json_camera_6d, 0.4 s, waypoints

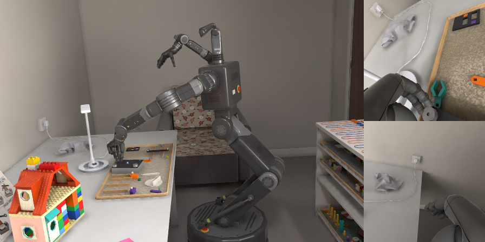R -108 -384 2458, -6 99 -16, -95 0 30, 96, tips 15 -12 123, 21 106 124, 4 106 125, -13 107 122, -28 104 102. L -338 202 1922, 7 97 23, 64 14 -75, 17, tips 15 -30 124, 24 -64 126, 6 -61 125, -10 -41 57, -21 -41 52. Base. Camera 696, -7 -97 -24
{"right": {"position": [-0.108, -0.384, 2.458], "rotation": [-0.292, -0.171, -0.941, -0.955, -0.004, 0.297], "gripper": 0.096, "thumb": [0.015, -0.012, 0.123], "index": [0.021, 0.106, 0.124], "middle": [0.004, 0.106, 0.125], "ring": [-0.013, 0.107, 0.122], "little": [-0.028, 0.104, 0.102]}, "left": {"position": [-0.338, 0.202, 1.922], "rotation": [0.763, -0.204, 0.613, 0.642, 0.135, -0.754], "gripper": 0.017, "thumb": [0.015, -0.030, 0.124], "index": [0.024, -0.064, 0.126], "middle": [0.006, -0.061, 0.125], "ring": [-0.010, -0.041, 0.057], "little": [-0.021, -0.041, 0.052]}, "base": [0.000, 0.000, 0.000]}

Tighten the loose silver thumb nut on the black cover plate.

{"right": {"position": [-0.108, -0.384, 2.458], "rotation": [-0.292, -0.172, -0.941, -0.955, -0.004, 0.297], "gripper": 0.096, "thumb": [0.015, -0.012, 0.123], "index": [0.021, 0.106, 0.124], "middle": [0.004, 0.106, 0.125], "ring": [-0.013, 0.107, 0.122], "little": [-0.028, 0.104, 0.102]}, "left": {"position": [-0.337, 0.201, 1.923], "rotation": [0.930, -0.158, 0.333, 0.360, 0.197, -0.912], "gripper": 0.002, "thumb": [0.016, -0.040, 0.121], "index": [0.022, -0.053, 0.123], "middle": [0.006, -0.056, 0.123], "ring": [-0.010, -0.042, 0.056], "little": [-0.021, -0.042, 0.052]}, "base": [0.000, 0.000, 0.000]}
